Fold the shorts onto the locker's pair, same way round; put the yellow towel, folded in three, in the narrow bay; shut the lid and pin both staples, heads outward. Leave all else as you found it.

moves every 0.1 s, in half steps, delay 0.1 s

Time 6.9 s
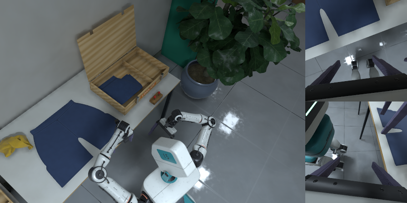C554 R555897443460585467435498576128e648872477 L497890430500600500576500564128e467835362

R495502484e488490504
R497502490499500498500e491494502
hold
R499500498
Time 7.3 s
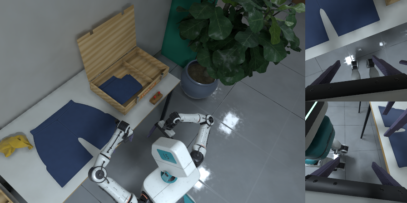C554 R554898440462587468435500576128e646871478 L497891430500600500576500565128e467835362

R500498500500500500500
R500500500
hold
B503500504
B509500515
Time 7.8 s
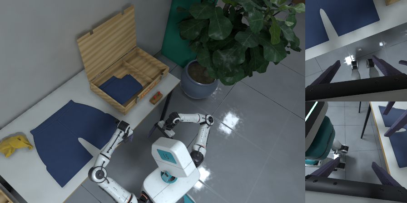C554 R554897439462587468435500576128e645871478 L497890430500600500576500565128e467835362

B518500530
L497502500 B526501544
R496500501 B533502556
L497500500 B538502564
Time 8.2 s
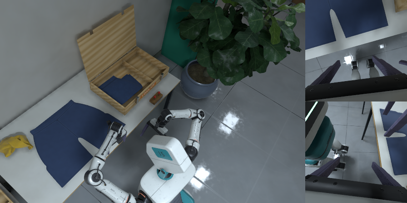C554 R535897443466586463426500567128e621871494 L481890426500600500567500574128e460835355

L497500500 B541503568
B542503570
B540503568
B537502563
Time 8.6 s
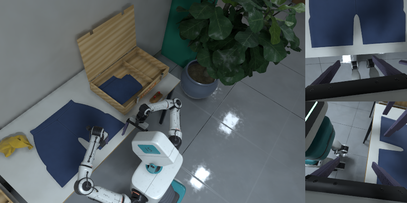C554 R504897444475587456413500550128e577871512 L455891416500600500550500587128e449835342

B532501554
B525501543
B517501530
B508501515
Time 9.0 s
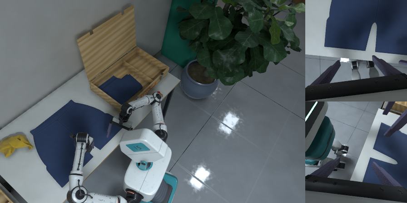C554 R485897442482587453407500537128e548871518 L439891407500600500538500593128e444835332

R504500502 L502500503 B506500499
B515499483
L500500503 B530499469
B544499458
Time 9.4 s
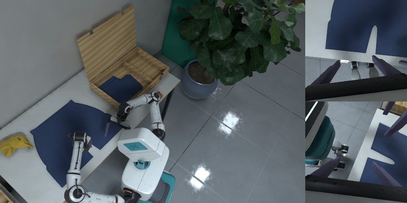C554 R482897447479587455409500541128e548871521 L435890414500600500542500591128e436835340

B553498450
L500502503 B556497446
R501500502 B554497448
B548498454
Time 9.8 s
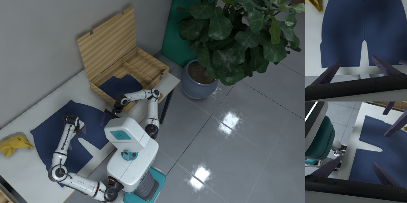C554 R471897468472587458417500555128e549871530 L420891443500600500555500583128e409835369

B537499464
B522499477
B508499491
R500498497 L502496496
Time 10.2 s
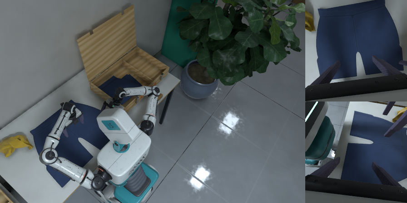C554 R468897478469586460421500562128e550871534 L414891457500600500562500579128e399835385

hold
L499500498
hold
hold
R491504482498500501460 L482500496501496502460
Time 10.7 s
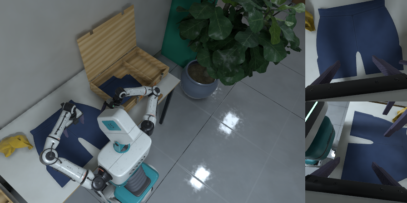C554 R468897477469587460421500561128e550871534 L415890456500600500562500579128e399835384

R479508463495500504460 L459500494502490506460
R467512445492500506460 L439500490503484508460
R459514431491500507460 L425498488503480510460
R455516423491498507466 L419498487504480512462
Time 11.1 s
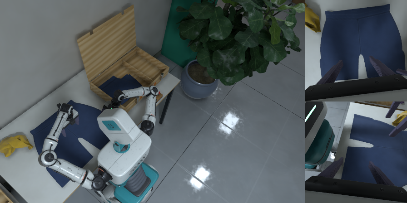C554 R464899470467584458421500561091e545872534 L407890455496600501556501583096e398836381

R455516423491498507500 L421498490504480512500
R454514425489500509500 L424500494504478512500
R452514426489500509500e437508494 L427500494504478512500e499496488
R450514427489500509500 L431500496505480513500e501494492
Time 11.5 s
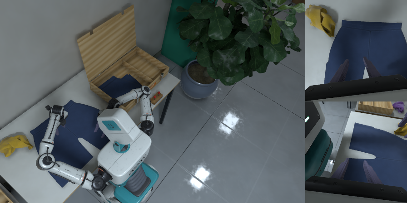C554 R454902453463579451420501561057e530874534 L389890452488599503541502591058e396837377

R450514427492500509500 L434498501504480515500
R449514428493500508500 L438500505503480513500
R447512430494500505500 L443500509504480512500
R447512430494500505500 L446504509503478510500
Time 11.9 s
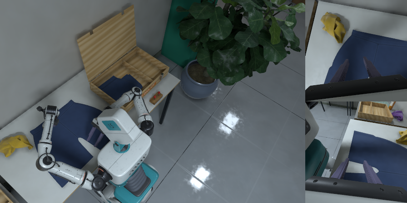C554 R441906434460574446420500560057e508877529 L373890453477597503524503597058e396837377

R447512430494502505500 L450510511502476509500
R446512431495502504500 L453516514501476507500
R446512431497500505500 L451524513501476507500
R446514431497500505500 L451532513501476507500
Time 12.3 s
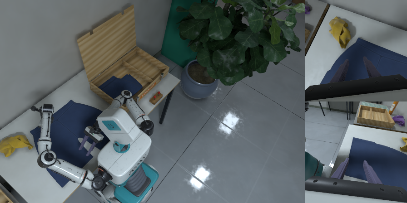C554 R430909418458571443420501560057e492879519 L361893455471596499506503600058e397839384

R446514431495502504500e441508450 L456536515502476509500e504516535
R446514431495502504500e446508448 L457544516502476509500e506518536
R445516434497500505500e448510444 L458548515502476506500
R444520435 L460552516502476506500
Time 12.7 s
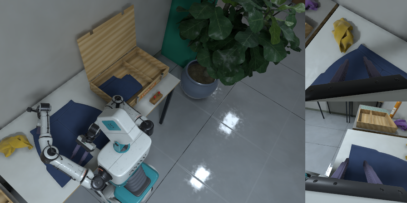C554 R418912402456568441420500560057e479881507 L351902458467594493487502599058e398845393

R447520435498502501500 L464554518501476507500
R453518443 L469550519501478507500
R461518454 L475542514501482507500
R500500500500500500500 L500500500500500500500
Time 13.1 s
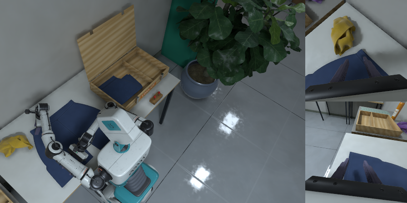C554 R408916388456567440420501560057e470883494 L344913462465593487469501595058e401853404

hold
hold
hold
hold
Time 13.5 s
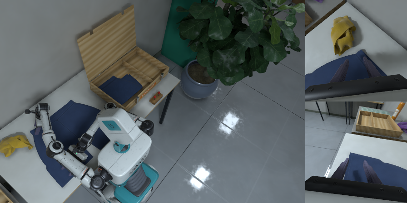C554 R409916390456567440420501560057e471883496 L345912462465593488471501596058e400852401

hold
hold
R500502500e501496502 L500502500e499494498
Re503492500 Le496488498
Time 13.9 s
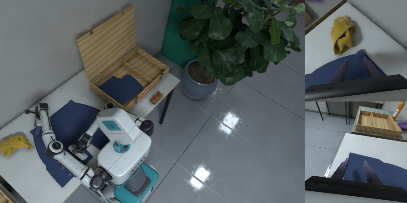C554 R409916390456567440420501560057e472882496 L344912462465593488471501596058e400851401

Re503490500 Le496486498
Re503488500 Le496484498
Re504486502 Le495482497
Re506484501 Le493480498
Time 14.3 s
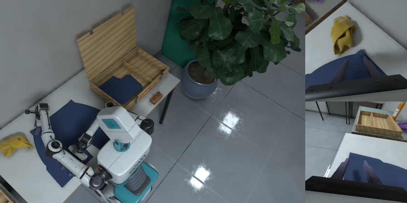C554 R409916390456567440420501560057e472880496 L345912461465593488471501596058e399848401

Re506484501 Le493478498
Re506482501 Le494478499
Re504484499 Le497480500
Re504486499 L500500500e497482500
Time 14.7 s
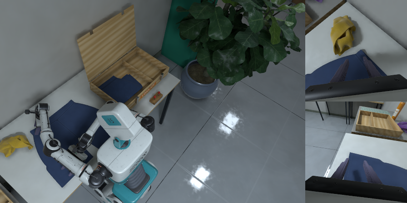C554 R409916389456567440420501560057e473876496 L344912461465593488471501596058e398843401

R498500501e504488499 Le497484500
R498498501e504490499 Le497488500
R500498500 L500500500
hold
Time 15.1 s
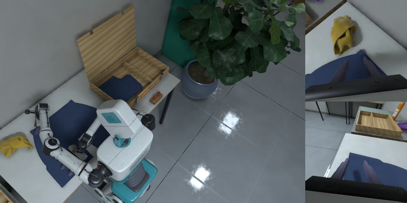C554 R409916390456567440420501560057e474874496 L344912461465593488471501596058e397840401

hold
hold
hold
hold
R495504494498500501500 L496506501
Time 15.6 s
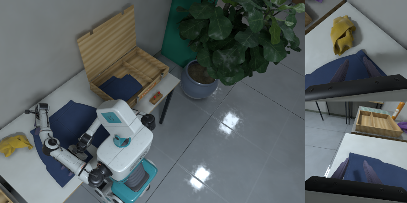C554 R409916390456567440420501560057e474874496 L345912461465593488471501596058e397840401

R486510485497500502500 L490514500500498500500
R480516478495500504500 L484524500501496502500
R475518471494500505500 L482532499500494503500
R473520468494500505500 L479534499500494503500
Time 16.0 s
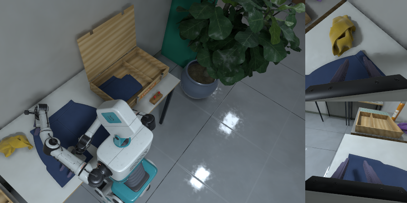C554 R406918387455565439420501560057e473876493 L343915461465593488469501595058e398843402

R471518469495500507500 L480532500501496502500
R475516474497502505500 L482528499501496502500
R480514478495502504500 L486524498500496503500
R485510484 L490516500
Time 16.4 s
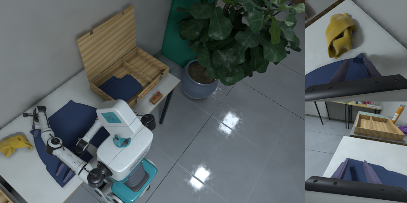C554 R400923379452561437420500560057e472882485 L338923461464592486465500594058e400850407

R490506490497500502500 L493512501
R495504494
hold
hold
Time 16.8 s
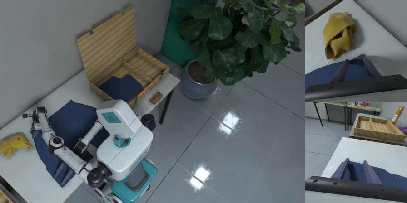C554 R398924377451559435420500560057e471883484 L337925461464592486465500594058e401852408

hold
R500502500
R500504500 L500504500
R500508500
R500510500 L500504500
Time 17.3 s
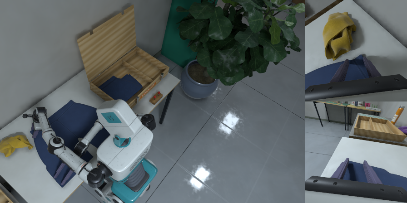C554 R398925377451559435420500560057e472883484 L337925461464592486465500594058e401852408

R500510500
R500508500 L500504500
R500508500
R500510500 L498502501
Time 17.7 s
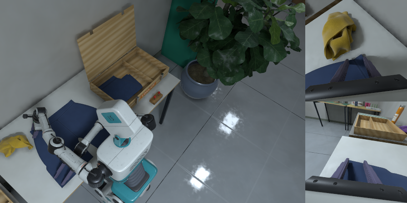C554 R398927377451559435420500560057e472884484 L337926461464592486465500594058e401852408

R500510500 L498502501
R501512502 L500504500
L499504498
L499504498
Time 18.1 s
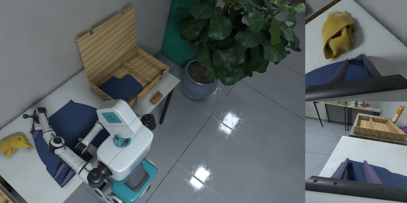C554 R398927377451558435420500560057e472885484 L337927461464592486465500594058e401853408

hold
hold
hold
L500502500
L500504500
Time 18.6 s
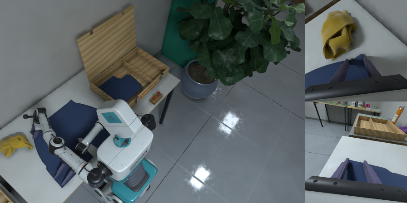C554 R398927377451558435420500560057e472885484 L337927461464592486465500594058e401853408

hold
L498504501
L498504501
L500504500
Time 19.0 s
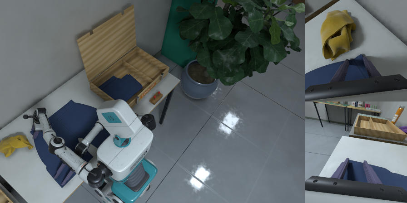C554 R398927377451558435420500560057e472885484 L337928461464592486465500594058e401854408

L499504498
L499504498
L500506500
hold
hold
L499506498
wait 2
R498510501503500498491 L500506497500500500491
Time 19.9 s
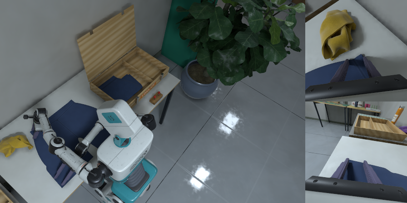C554 R398927377451558435420500560057e472885484 L337928461463592486465500594058e401854408

R495510504 L501506494
R493510508 L503506490
R492510509 L503508490499498498491
R490512510502500499491 L503508490
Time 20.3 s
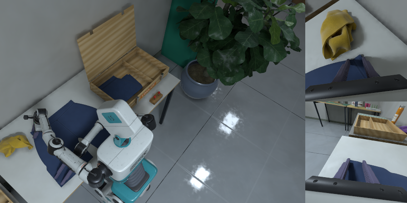C554 R397927378451558435420500560049e472884484 L337928460463592487465499594041e399853406

R490512510 L504508489499500498491
R490512510503502498491 L503508488
R489512511 L503508488499500498491
R490512510503500498491 L503510488
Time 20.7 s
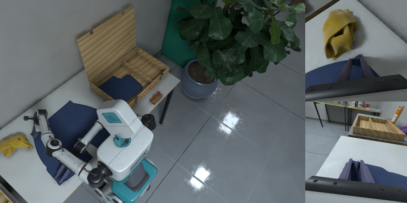C554 R396927379451558435420500560031e472884484 L338928459463592487465499594024e397851403

R490512510 L501510489499500498491
R492512509502502499491 L503508490
L502510493499500498493
R497514505503500498494
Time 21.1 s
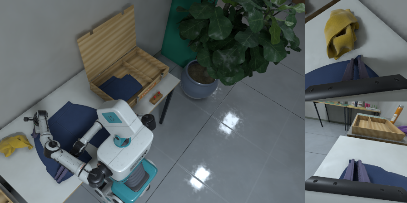C554 R394927380451557434420501560014e472884484 L338928457463592487465499594008e396851401

L499508496499500498497
R500512503503500498497
L499508498497500500497
hold
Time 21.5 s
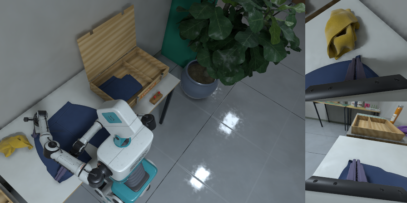C554 R394927380451558435420500560004e472883484 L338928457463592487465499594004e396851401

hold
R501512502502500499497
hold
R501510502
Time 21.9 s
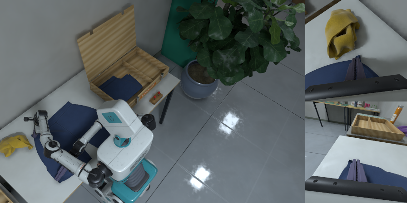C554 R394927380451557435420500560003e472883484 L338928457463592486465500594004e396851401

R505498506 L502500499502498499500
R509482511503500498500 L505490503504498499500
R512458519 L511478507504496499500
R519442524 L513466510506496498500
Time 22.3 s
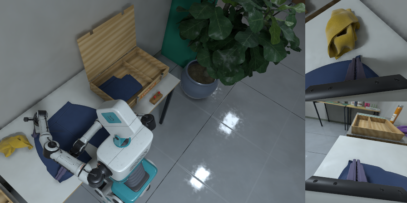C554 R395924382451559435420500560003e472881487 L339927458464592488464498593004e396849400

R521438527 L515462513507496499500
R522440528502500499500 L515462513507496499500
R523442530 L517466515506496498500
R525442531 L515466516509496498500
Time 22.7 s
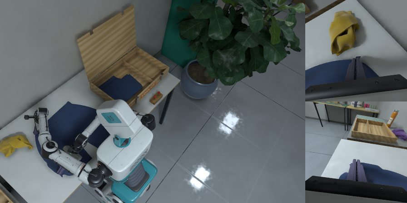C554 R399912387451559436420500560003e473876493 L342920460464593491461494592004e395845398

R526444533 L516468518509496498500
R527446535 L516468518507496499500
R528448536 L517468522507496499500
R530448538e521464537 L519470524509494498500e507480505
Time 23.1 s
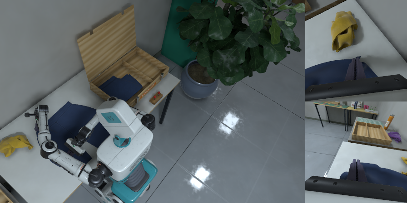C554 R405900395451560436420500561003e476870502 L346912464465594495458489590004e395841397

R530452538502500499500 L519472524510494497500
R529452541503500498500 L517472522510494497500
R531454542 L517472522512494499500
R532456544503500498500 L518472526512492499500
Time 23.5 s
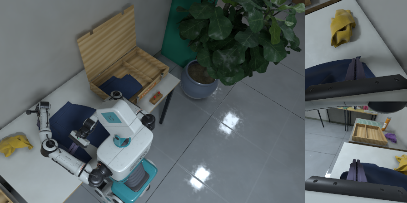C554 R412887405451561437421499561003e483861512 L350905469467594501453483587004e396837397

R532456544503500498500 L518472526510492497500
R532456544503500498500 L518474526510494497500
R535460544502500496500 L518474526512494499500
R533460545502500496500 L521474527512494499500
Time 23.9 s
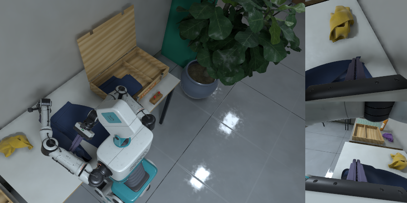C554 R419878414452562438421499561003e489856517 L354899475469595506449478583004e397836398

R534462547503498498500 L519476528512494499500
R535464548503498498500 L519478528510492497500
R537468550503500498500 L519480528512492496500
R538470552503500498500 L521482530513494497500e505488506
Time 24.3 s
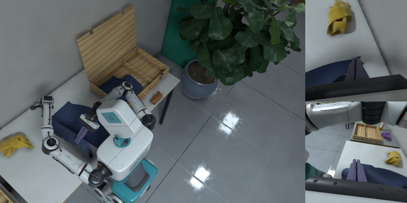C554 R426870424453564439421500561003e498852524 L358894481469594512444472578004e398834400

R538474552503500498500 L523484533512494499500
R539480553503500498500 L523486533512492499500
R540486558505498496500 L523492533513492497500
R540494558505498493500 L524496534513494497500
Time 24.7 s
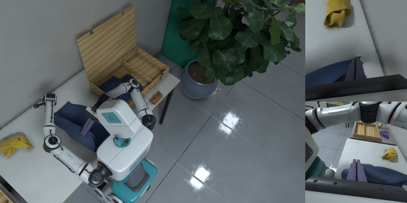C554 R435864436454566441421499561003e509851529 L363890488470594519440466572004e400832402

R540502558507500492500 L524502534513494497500
R543508558508500494500 L524506534513496497500
R543516558509500493500e558500513 L524508534512496496500
R542520556509500493500e556502510 L524510534510496497500
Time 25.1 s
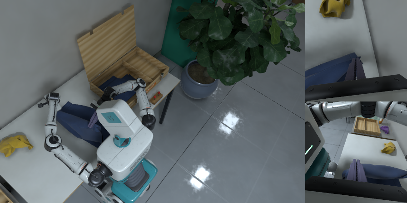C554 R445864451457571445421500561003e525851534 L369891496471592528436460565004e401833404

R539524556509500493500e551506506 L524514534510496497500
R539528556509500493500e552508505 L524516534512496499500
R538530554508500494500e555504502 L522516534512496499500
R539532553508500494500e557506501 L523518533510496497500
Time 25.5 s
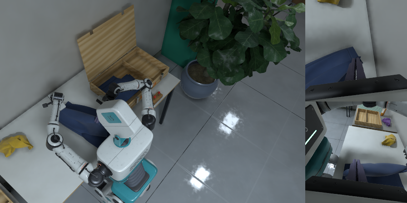C554 R453869462460577449421499561003e534853535 L374894503472590533433457561004e402835406

R538534554509500493500 L523518533510496497500e507506512
R536536553508500491500 L523520533512496499500
R537540550509500493500 L522522531513496497500
R534544550509500493500 L522524531513498497500
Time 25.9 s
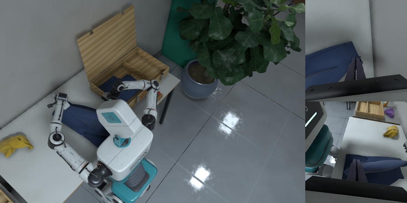C554 R462878475465582454421500561003e550855534 L380898511473587540430453554004e403838409

R533544548508500494500 L521524530512498499500
R530548545508500494500 L519526528510498500500
R528554542508500494500 L518528526510498500500
R525556539506500495500 L517530525509500498500
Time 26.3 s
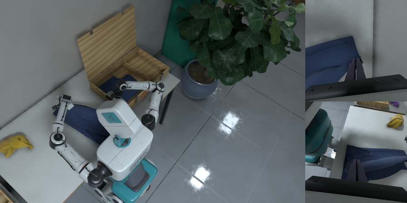C554 R469888486469586459420500561003e560856531 L384904518473584547429450549004e404843411

R523558536506500495500 L516532523510500500500
R522558531506500495500 L513532520508498501500
R517552528505500496500 L511528517507498499500
R516544523505500496500 L511524514507500499500e503510508
